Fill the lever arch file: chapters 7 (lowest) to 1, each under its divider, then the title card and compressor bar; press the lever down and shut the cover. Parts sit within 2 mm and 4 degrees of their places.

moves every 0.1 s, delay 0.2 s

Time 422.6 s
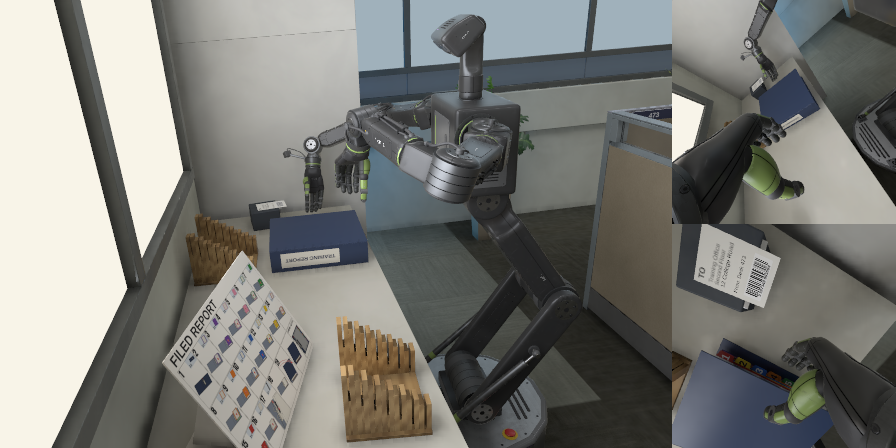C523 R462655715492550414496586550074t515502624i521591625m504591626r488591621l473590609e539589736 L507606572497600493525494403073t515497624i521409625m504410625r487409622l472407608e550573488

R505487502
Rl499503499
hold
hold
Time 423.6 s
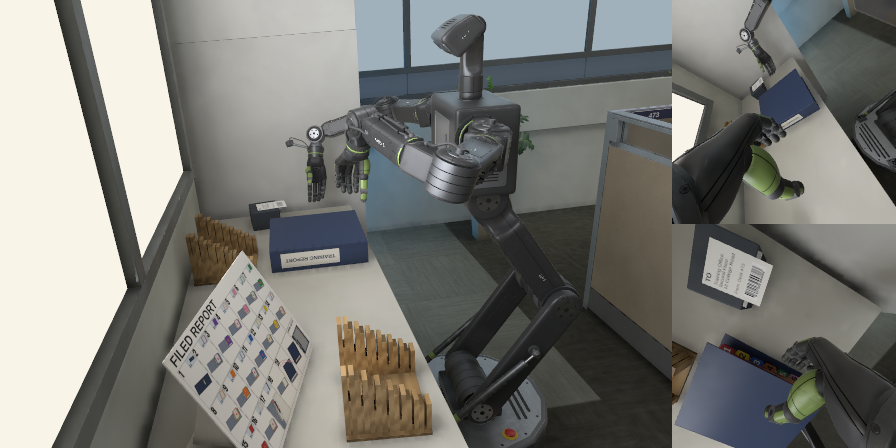C523 R463651715493550414496586550073t515503624i521591625m504591626r488592621l473592608e542586738 L507606571497600493525494403073t515497624i521409625m504410625r487409622l472407608e551573488

hold
hold
hold
hold
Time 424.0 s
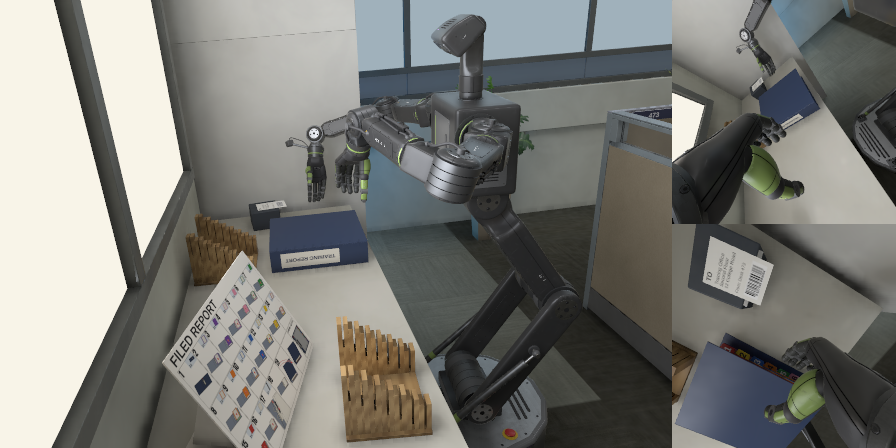C523 R463651715493550414496586550073t515503624i521591625m504591626r488592621l473592608e542586738 L507606571497600493525494403073t515497624i521409625m504410625r487409622l472407608e551573488

hold
hold
hold
hold
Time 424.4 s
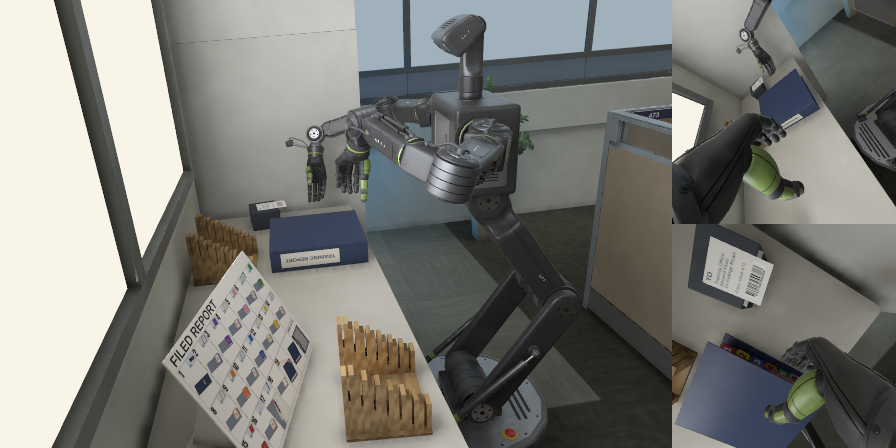C523 R463651715493550414496586550073t515503624i521591625m504591626r488592621l473592608e542586738 L507606571497600493525494403073t515497624i521409625m504410625r487409622l472407608e551573488

hold
hold
hold
hold
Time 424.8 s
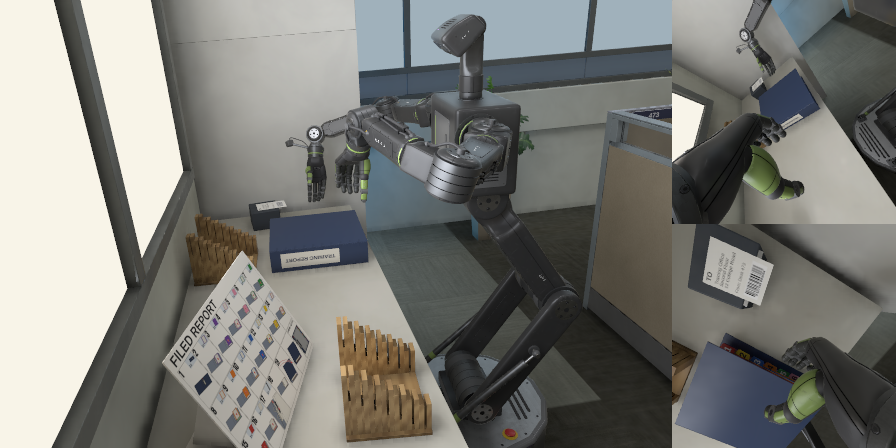C523 R463651715493550414496586550073t515503624i521591625m504591626r488592621l473592608e542586738 L507606571497600493525494403073t515497624i521409625m504410625r487409622l472407608e551573488

done
